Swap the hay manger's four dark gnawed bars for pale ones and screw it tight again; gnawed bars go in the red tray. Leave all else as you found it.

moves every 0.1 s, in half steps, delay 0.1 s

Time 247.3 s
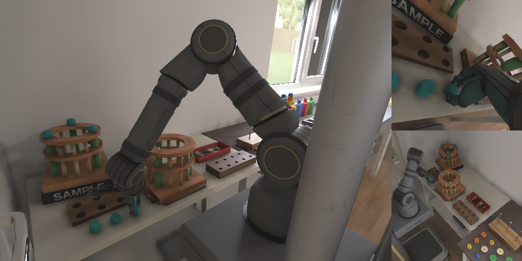C520 R462606379500600500493500600021t513521604i520555606m505554605e512498373

hold
R501494503
R501466503e521484499
R502430501
R502388501
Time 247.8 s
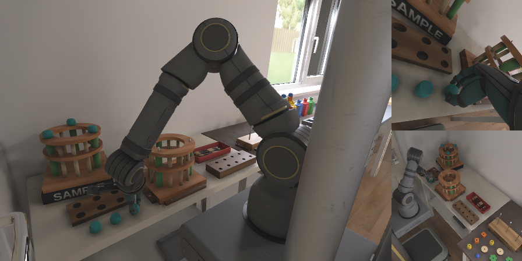C520 R462603379500600500493500600021t513520605i521554606m505553606e513497373

R500366500500492500500
R500376500500456500500
R502402501501416498500
R504430502501398498500
R504446502501400498500
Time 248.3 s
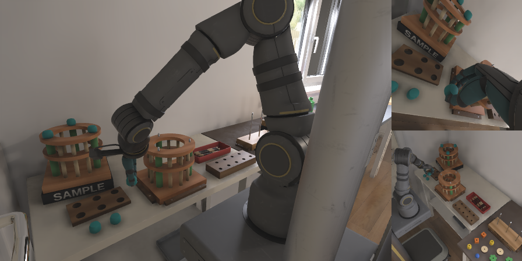C520 R462578378500600499458501591021t513520605i521554606m505553606e537481357

R502456501501410498500
R500458504500418500500
R499460506501426503500
R498462508501432503500
R499464506501434503500
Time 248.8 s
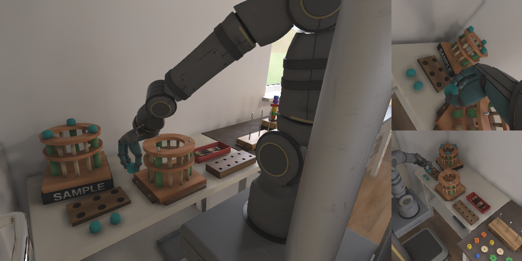C520 R463569379501600500414501552021t513520605i521554606m505553606e548480345

R501466507500432500500
R504466511500428500500
R505464513500424500500
R506460516499416502500
R510456525499398502500
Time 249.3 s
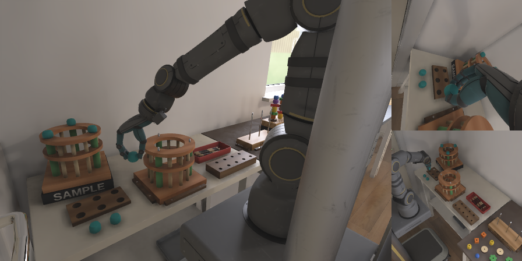C520 R464563380501600500400501508021t513520605i521554606m505553606e552480349

R516456536499382502500
R523462549499370502500
R527472555500368500500
R532484559500366500500t502508499i498495499
R532494562500366500500
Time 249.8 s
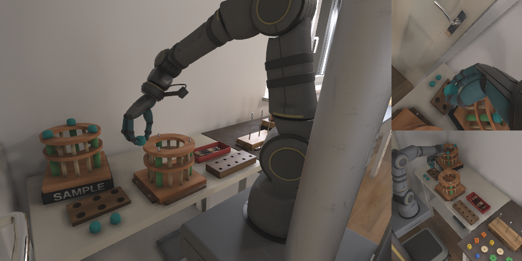C520 R467555388500600501430500428021t513520605i521554606m505553606e539481357

R534500563498366499500
R533508560499366497500
R531518555499366497500
R528532549499382497500
R520546536498418499500
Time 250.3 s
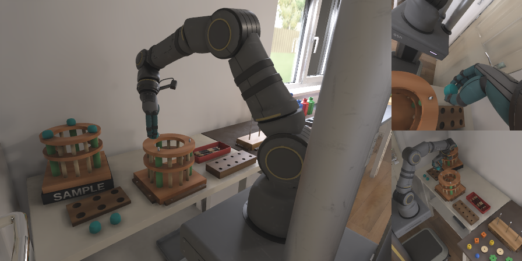C520 R474556400499600500521500402021t514520605i520554606m505553606e521491371

R513548524500454500500
R506534512
Rt500508498m500498499
hold
hold
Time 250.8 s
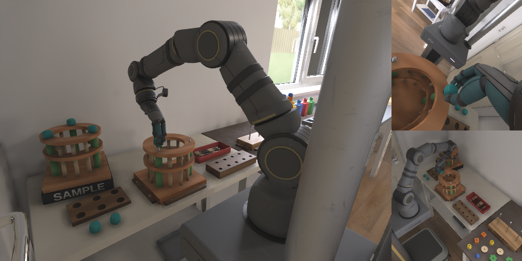C520 R476563404500600500547500412021t514521605i520554606m505553606e516495375

hold
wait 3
R501500498
hold
hold
hold
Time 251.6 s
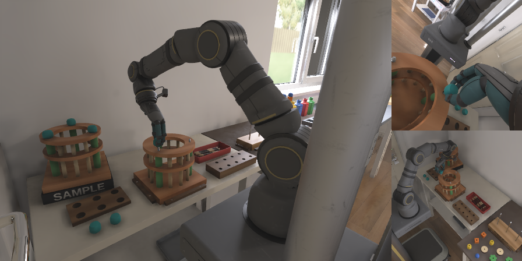C520 R476563404500600500547500412021t514521605i520554606m505553605e516495374

hold
R504500502t499507499i500495499
R504502502
R504504502
R502506501
R502508501
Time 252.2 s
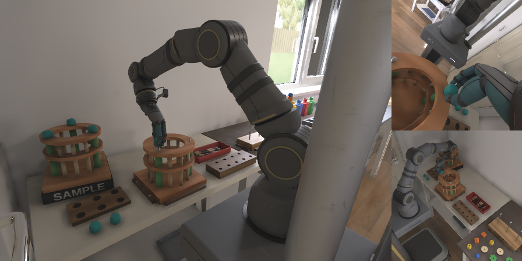C520 R476564404500600500547500412021t512520605i521554606m505554606e516495374

R500508500
R500508500t502508498
R500510500
R502510501
R502510501
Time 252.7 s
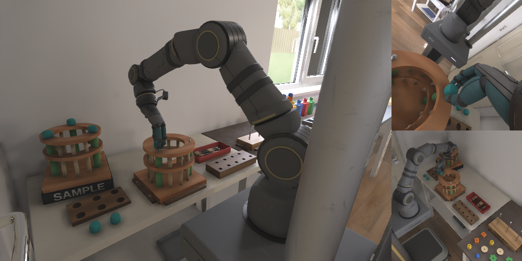C520 R476566404500600500547500412021t513521605i521554606m505554606e516496375

R502508501
hold
hold
R502500501500502500500t501509498i499495498
R501500503500536500500t502513497i499493498m500495499e504496497
R499500502500582500500t502516496i498492497m500494498
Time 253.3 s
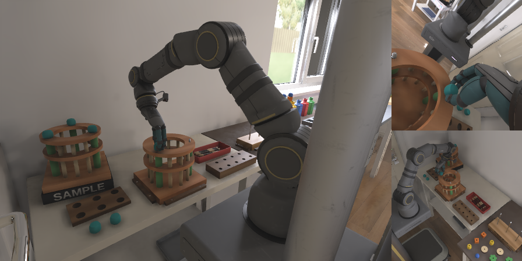C520 R476567404500600500546500411020t513521605i521554606m505553605e516496375

R499500502500620500500
R499500502500636500500t503516496
R501500503500640500500
R501500503499642502500
R502500501499642502500
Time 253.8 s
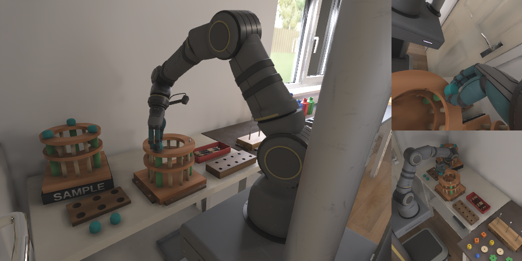C520 R476567404500600501472501404019t512521605i520554605m506553605e523490372

R502500501499642502500
R502500501497640501500
R502500501500640500500
R502500501500628500500
R503500499500616500500
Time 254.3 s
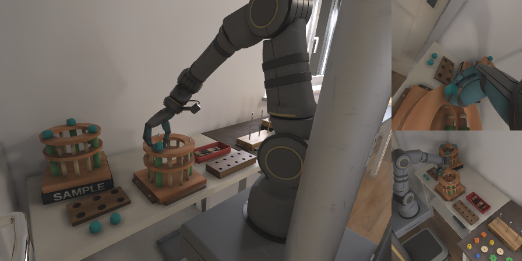C520 R476567404501600500401501486019t512521605i520554605m506553606e544480357

R503500499500602500500
R502500501502590501500
R500500500502578501500t504514496i499490497m499492497
R498500499502570501500
R498500499502568501500
